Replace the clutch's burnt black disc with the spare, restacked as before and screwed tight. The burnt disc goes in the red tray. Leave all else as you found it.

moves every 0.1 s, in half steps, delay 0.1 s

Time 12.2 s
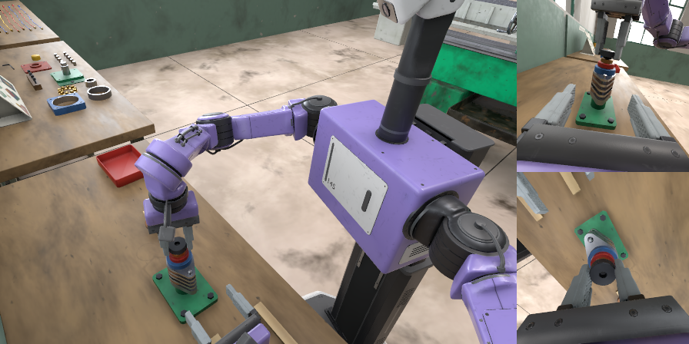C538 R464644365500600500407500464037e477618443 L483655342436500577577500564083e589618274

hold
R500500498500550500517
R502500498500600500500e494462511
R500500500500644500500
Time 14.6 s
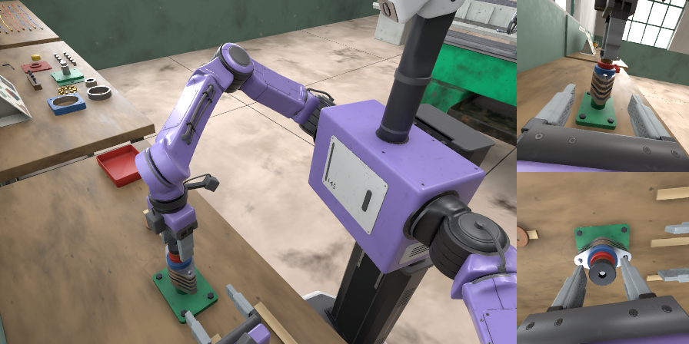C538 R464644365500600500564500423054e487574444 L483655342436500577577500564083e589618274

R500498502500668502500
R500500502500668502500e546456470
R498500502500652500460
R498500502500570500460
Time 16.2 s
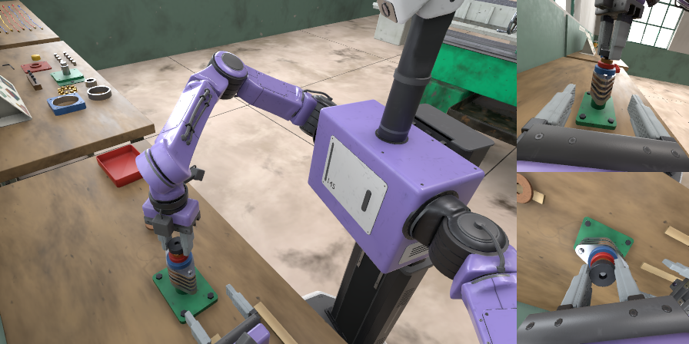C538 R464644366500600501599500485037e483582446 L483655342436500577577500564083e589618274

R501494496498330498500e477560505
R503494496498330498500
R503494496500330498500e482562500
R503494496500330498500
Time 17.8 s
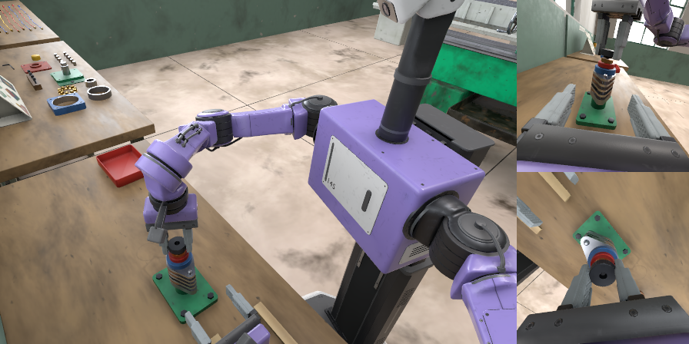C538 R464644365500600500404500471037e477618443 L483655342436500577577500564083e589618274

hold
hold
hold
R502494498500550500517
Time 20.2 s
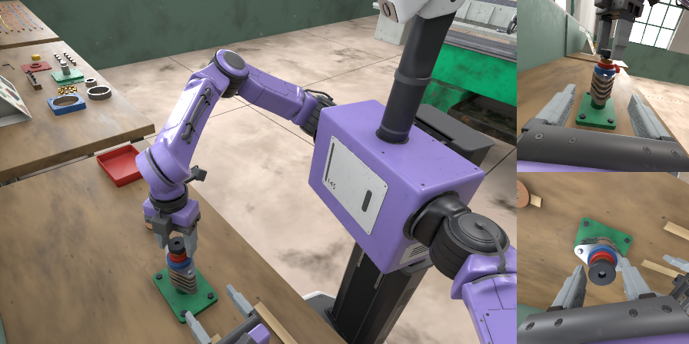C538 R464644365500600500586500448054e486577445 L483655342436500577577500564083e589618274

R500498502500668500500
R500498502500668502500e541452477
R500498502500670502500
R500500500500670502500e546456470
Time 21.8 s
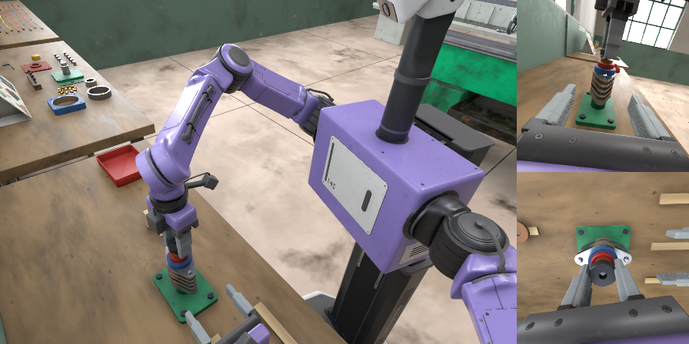C538 R464644365500600501588500453037e484579446 L483655342436500577577500564083e589618274

R501494496498330498500e470560512
R501494496498330498500
R501494496498330498500e475562505
R503494496500328498500
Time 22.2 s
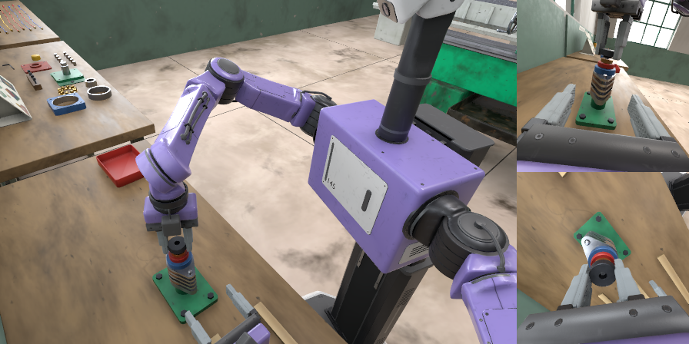C538 R464644366500600500592500539037e480588447 L483655342436500577577500564083e589618274

R503494496500328498500e482560500
R503494496500330498500
R503494496500330498500e487560494
R503494496500330498500
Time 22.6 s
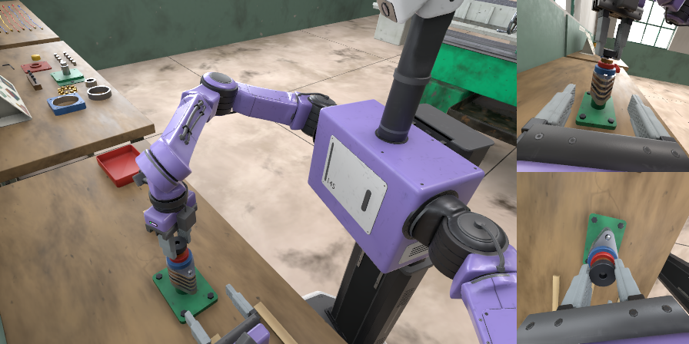C538 R464644365500600500526500596037e477597447 L483655342436500577577500564083e589618274

R502494498500330498500e491560491
R502494498500330498500
R502494498500330498500e496560483
R502494498500330498500
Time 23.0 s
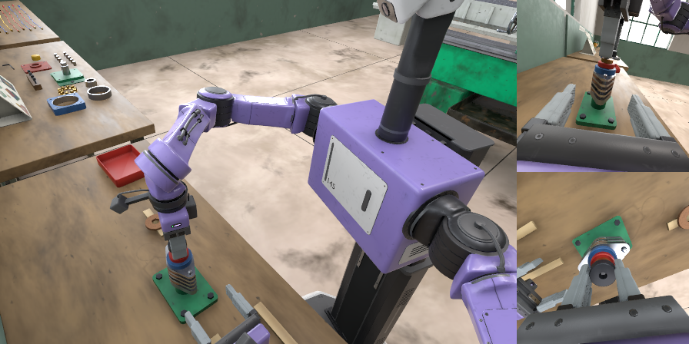C538 R464644365500600500451500587037e476603447 L483655342436500577577500564083e589618274

R502494498500330500500e500560482
R502494498498330500500
R502494498498338500500e505558480
R502494498498378498500
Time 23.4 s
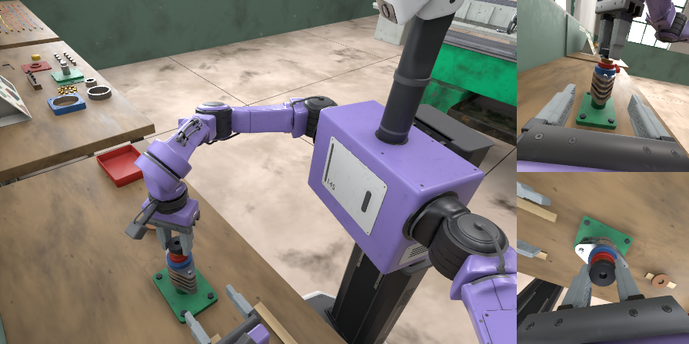C538 R464644365500600501400500505037e476615444 L483655342436500577577500564083e589619274

hold
hold
hold
hold
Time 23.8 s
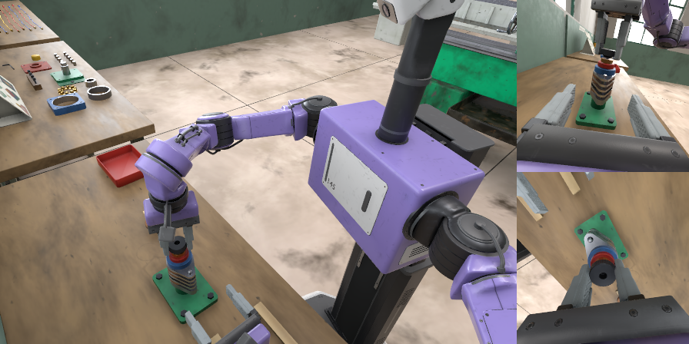C538 R464644365500600500407500464037e477618442 L483655342436500577577500564083e589618274

hold
R502494498500548500517
R502494498500598500500e496464512
R500498500500642500500
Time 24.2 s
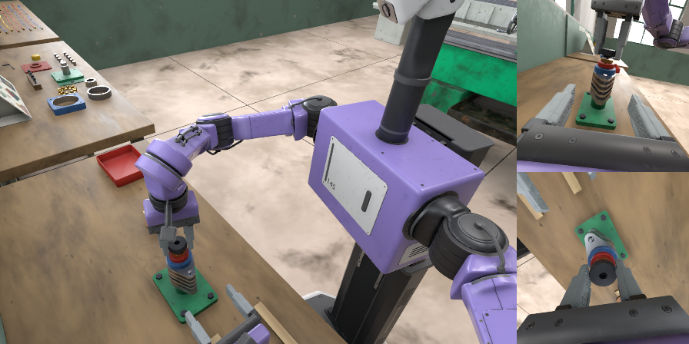C538 R464643365500600500404500473054e477615443 L483655342436500577577500564083e589618274

R500502502500660500500e497448520
R498502502500666500500
R498500502500668500500e502444518
R500498500498670500500
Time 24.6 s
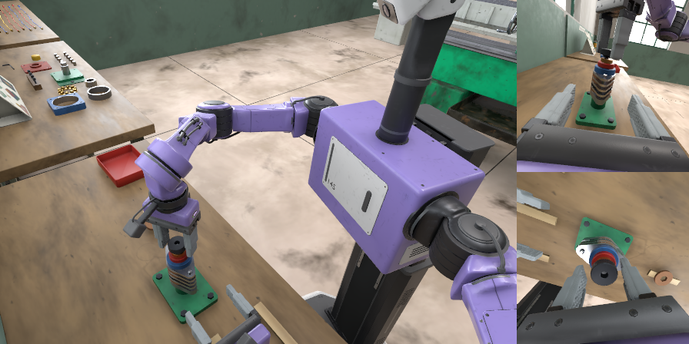C538 R464643365500600501415500552054e476607445 L483655342436500577577500564083e589619274

R500500500498670500500e504444513
R500500500500670500500
R500500502500670500500e509444505
R500500502500670500500
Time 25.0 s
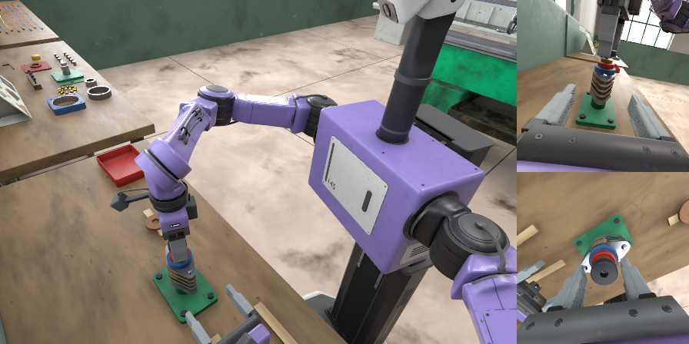C538 R464643365500600500488500599054e477598447 L483655342436500577577500564083e589618274

R500500502500668500500e512450502
R500500502500668500500
R500500500500668500500e519446496
R500498500502670500500
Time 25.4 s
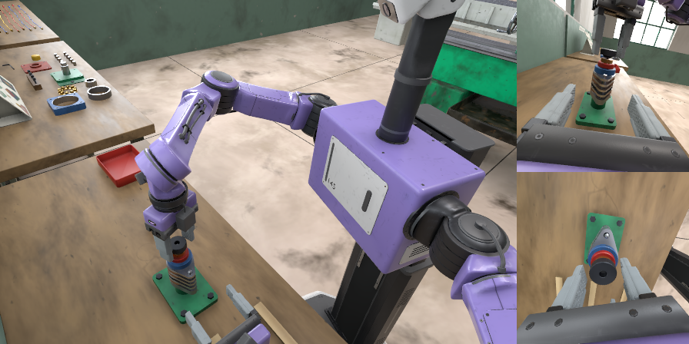C538 R464643365500600500570500572054e480589448 L483655342436500577577500564083e589618274

R500498500502670500500e523446491
R500498500500670500500
R500500502500668502500e528446490
R498500502500668502500
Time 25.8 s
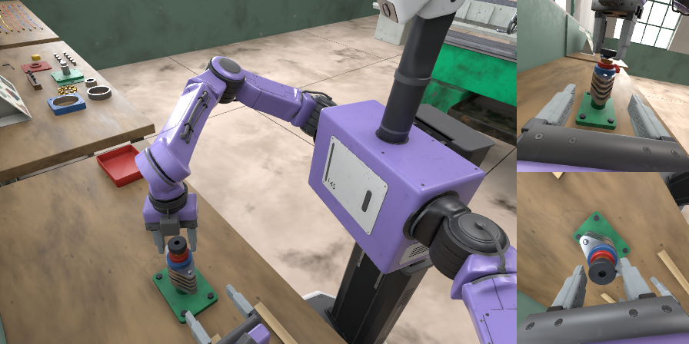C538 R464643365501600500600499501054e482583446 L483655342436500577577500564083e589618274

R498500502500668500500e534448484
R498498500500670500500
R500500500500670500500e537452479
R500500502500670502500
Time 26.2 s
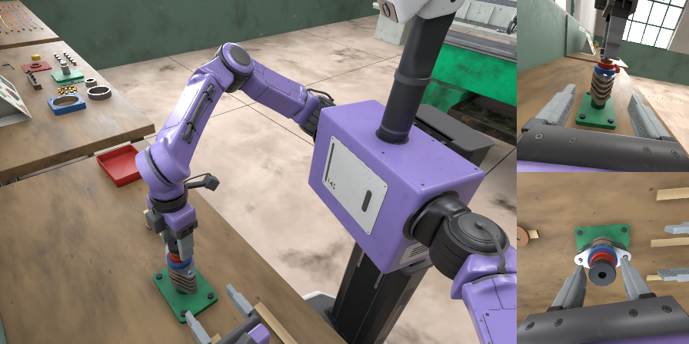C538 R464643365500600500555500416054e489572443 L483655342436500577577500564083e589618274

R500500502500652502460
R500498502500570500460e517482490
R500498500500472500463
R500498500500392500500e467534522
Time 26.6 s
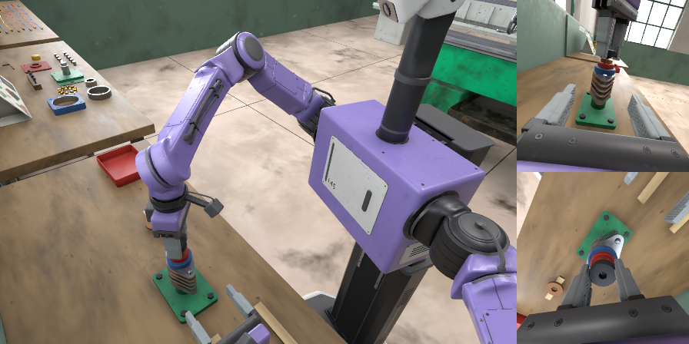C538 R464643365500600500491500400037e493568441 L483655342436500577577500564083e589618274

R500498500500352500500
R500496500500336498500e456552524
R500496498500332498500
R500496498500332498500e461558517
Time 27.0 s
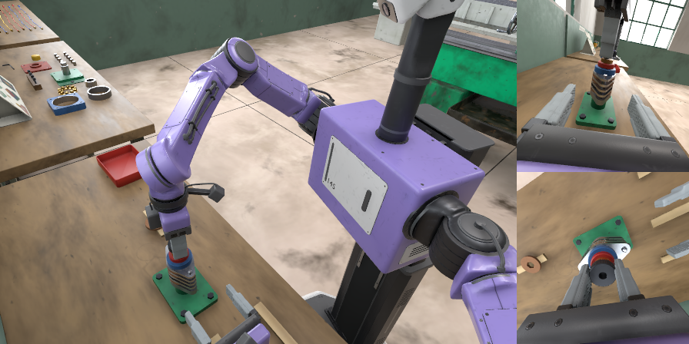C538 R464643365500600500550500414037e489573444 L483655342436500577577500564083e589618274

R500494498500332498500
R500494498500332498500e468560514
R500494498498330498500
R500494498498330498500e473562508
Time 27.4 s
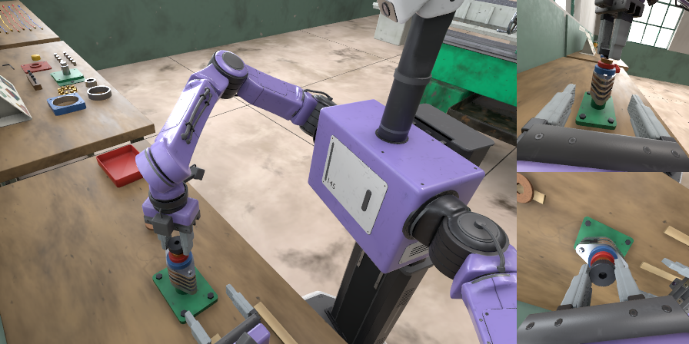C538 R464643365500600501600500496037e482584447 L483655342436500577577500564083e589618274

R500494498498330498500
R502494498500330498500e480558501
R502494498500330498500 L499500504
R502494498500330498500e484558496 L485504520
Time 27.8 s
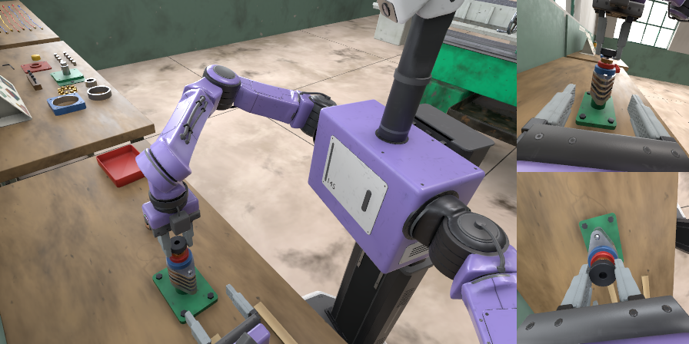C538 R464643365500600500573500568037e479590447 L483655342436500577577500564083e589618274

R502494498500332498500 L468508540
R502494498500332498500e489560490 L447512566
R502494498500330498500 L430514586
R502494498500330498500e494560487 L423512597
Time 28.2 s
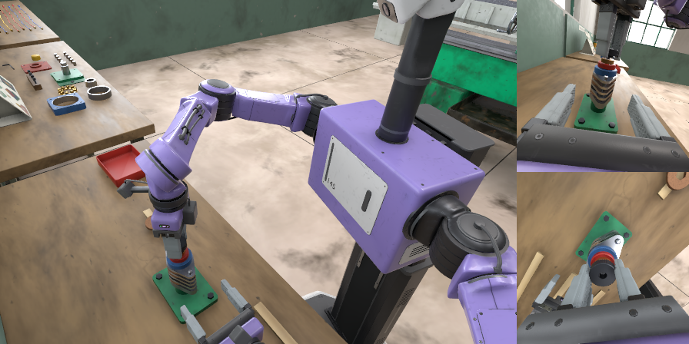C538 R464643365500600500482500598037e477601447 L477657348436500577577500564083e580621275

R502494498500330498500 L422508599
R502494498500330498500e498556482 L432504586
R502494498500330500500 L447500568500500500500
R502494498498330500500e503558480 L466500546
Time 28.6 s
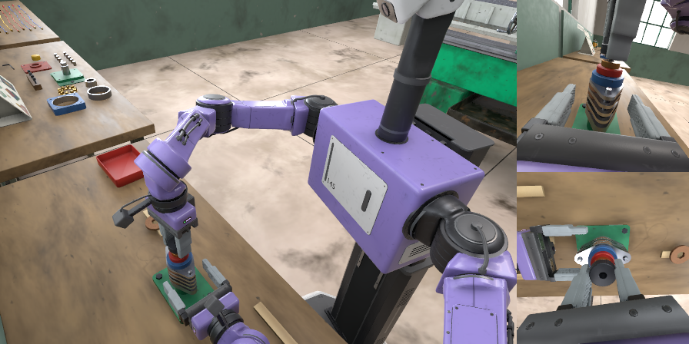C538 R464643365500600501412500547037e476610445 L466658362436500577577500564083e566626281

R502494498498338500500 L480498528
R502494498498380500500
hold
hold
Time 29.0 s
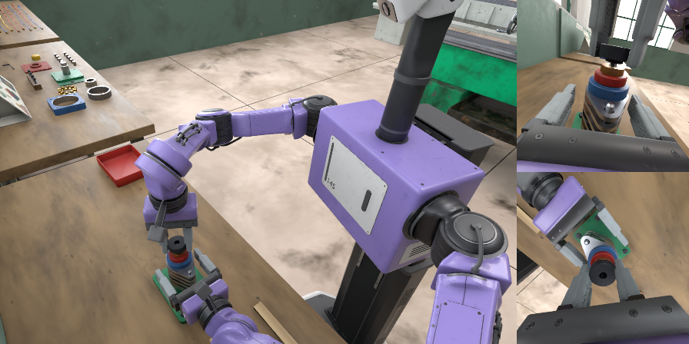C538 R464643365500600500403500476037e477616443 L462658366436500577577500564083e563627283

hold
hold
hold
hold
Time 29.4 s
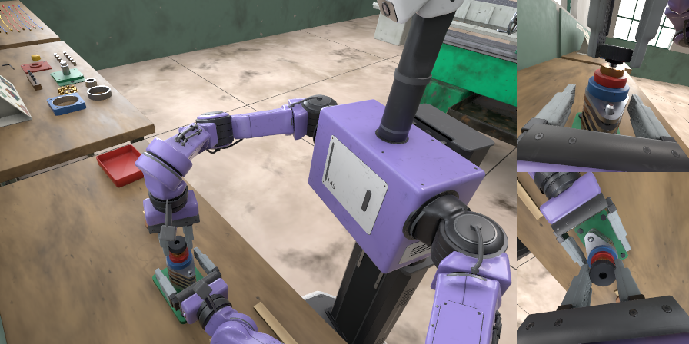C538 R464643365500600500407500464037e477617443 L462658367436500577577500564083e563627283

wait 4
R502494498500548500517e499488504
R502494498500598500500
R502494498500642500500e496452514 Le500500500
R500502500500660500500 L502500500
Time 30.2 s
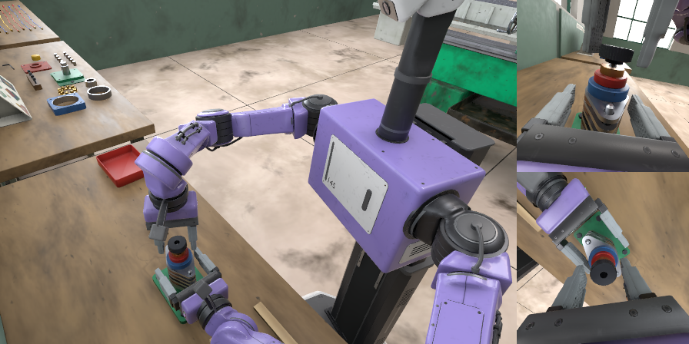C538 R464642365500600500400500490054e477615443 L462658367436500577577500564083e563626283

R498502502500666500500e499446520
R498502502498668500500
R500500502498668500500e502444512
R500500500500670500500
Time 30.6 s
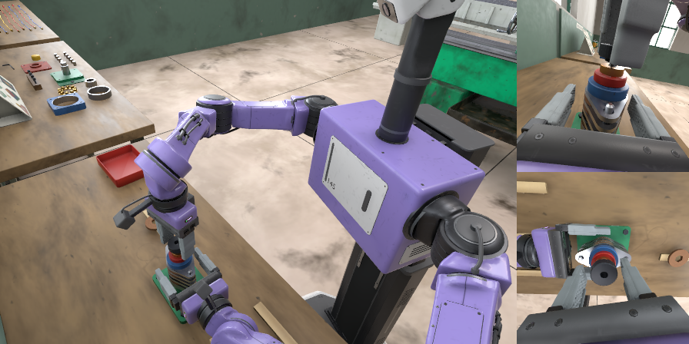C538 R464643365500600500437500577054e476605446 L462658367436500577577500564083e563627283

R500498500500670500500e507444505
R498500500500670500500
R500500502500668500500e511446506
R500500502500668500500
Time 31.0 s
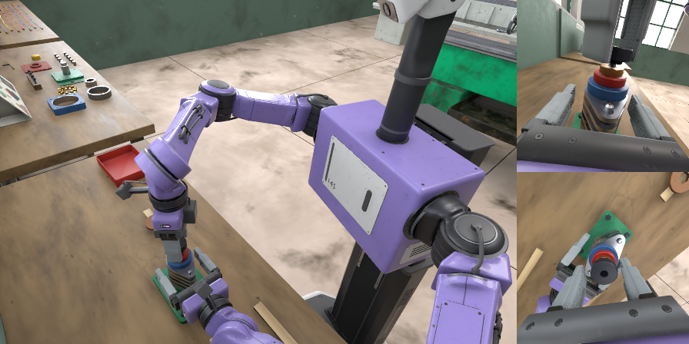C538 R464643365500600500510500599054e477598447 L462658367436500577577500564083e563627283

R500500502500668500500e516444500
R500498500500670500500
R500500500500670500500e521446497
R500500500500670500500
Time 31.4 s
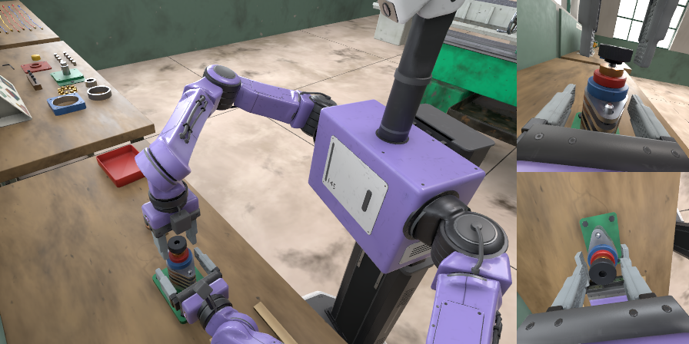C538 R464643365500600500589500545054e481587447 L462658367436500577577500564083e563627283

R500500502500670500500e525448491
R500498502502668500500
R498498502502668500500e530448486
R498498500500668502500
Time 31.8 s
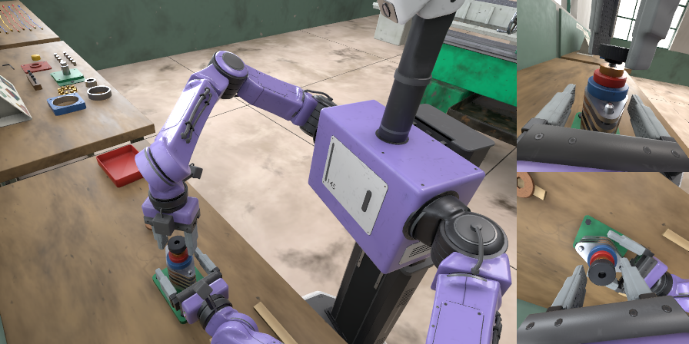C538 R464643365501600500595500468054e484580446 L462658367436500577577500564083e563627283

R498500500500670502500e535450482
R500500500500670502500
R500500502500670500500e541452477
R500500502500652500460
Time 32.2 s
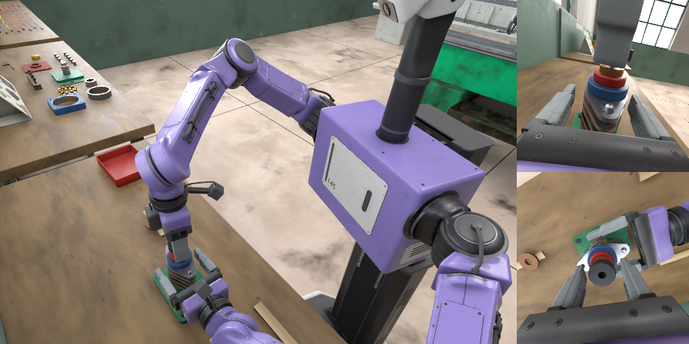C538 R464643365500600500524500403054e491570442 L462658367436500577577500564083e563627283

R500498502500570500460
R500498500500472500460e491510507
R500498500500392500490
R500498500500352500490e458548525
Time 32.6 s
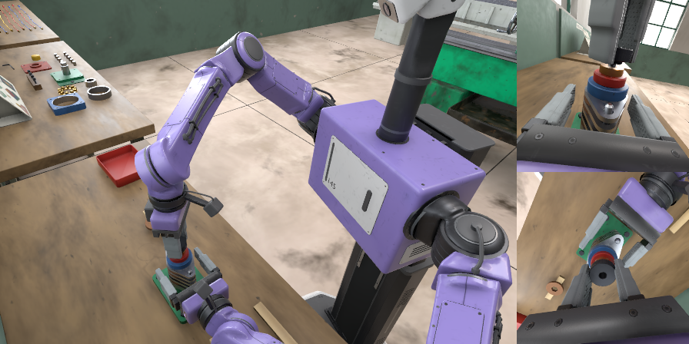C538 R464643365500600500510500401037e492569442 L462658367436500577577500564083e563627283

R500498500500336500490
R500496498500332498500e459556523
R500496498500330498500
R500496498500332498500e466558516
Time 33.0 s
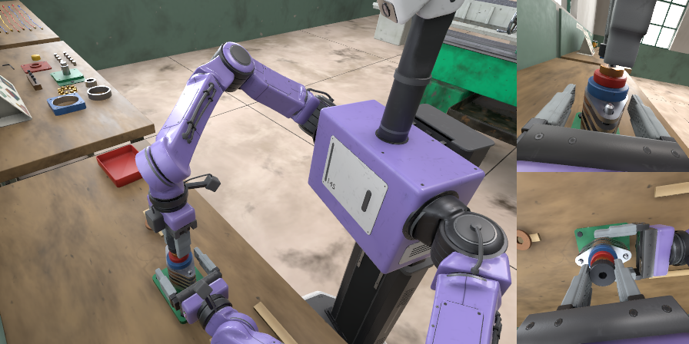C538 R464643365500600501583500444037e486577445 L462658367436500577577500564083e563627283

R500496498498332498500
R500496498498332498500e470560512
R500496498498330498500
R502496498498330498500e475560505
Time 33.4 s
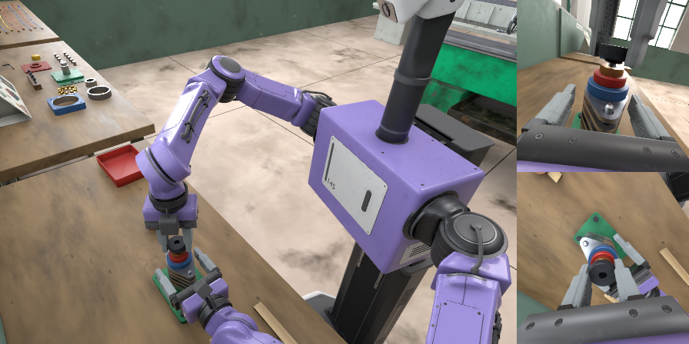C538 R464643365500600501598500518037e482583447 L462658367436500577577500564083e563627283

R502496498500330498500
R502496498500330498500e482558500
R502494498500330498500 L502498498
R502494498500330498500e485562492 L502496498
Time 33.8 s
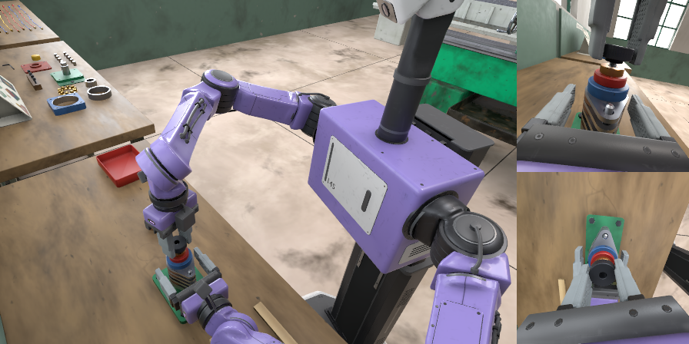C538 R464643365499600500537500593037e478594448 L462658367436500577577500564083e563627283

R502494498500330498500
R502494498500332498500e491560491 L502496500500500500460
R502494498500332498500 L502498500500500500460
R502494498500332500500e496560485 L502498500500500500460
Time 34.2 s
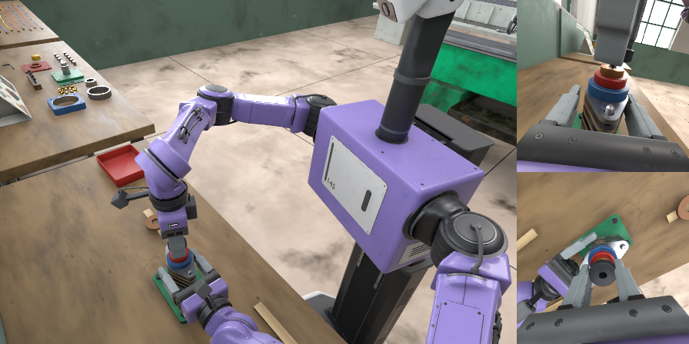C538 R464643365500600500450500587037e476603447 L463658367437500577577500563058e563627283

R502494498500330500500 L499498496500500500490
R502494498500330500500e501560480 L498498498500498500490e500498500
R502494498500330500500e502546482 L498498498500498500490e500502500
R502494498500338500500 Le500500500
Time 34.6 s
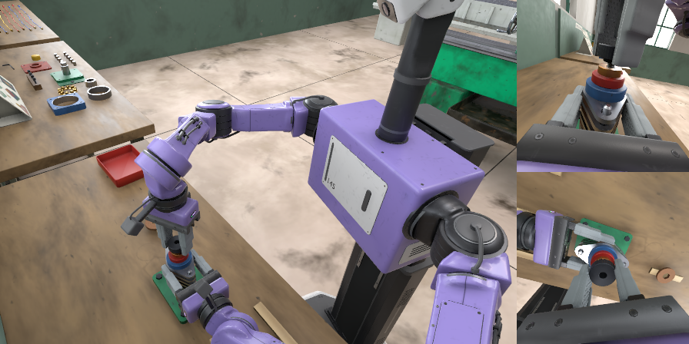C538 R464643365500600500404500526037e476610445 L462658367437500577577500563058e563626283

R502494498500380500500
R502494498500428500500
hold
hold
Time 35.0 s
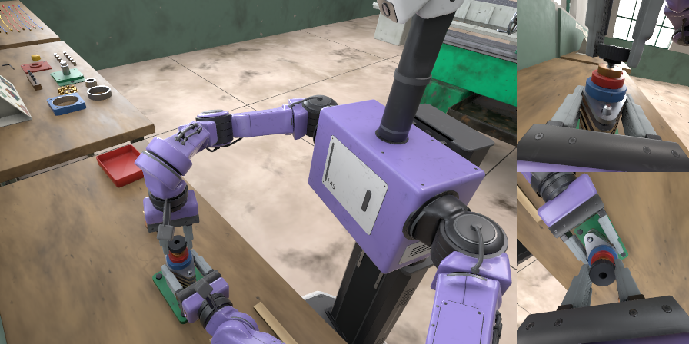C538 R464643365500600500406500466037e477616443 L462658367437500577577500563058e563626283

hold
hold
R502494498500550500517
R502496498500600500500
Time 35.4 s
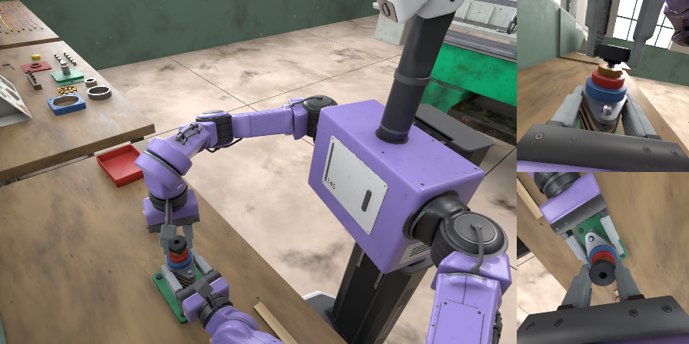C538 R464643365500600500407500463037e477616443 L462658367437500577577500563058e563626283

R500498500500644500500
R498502500500660500500e500440518
R498502502500666500500
R500500500500668500500e504446515
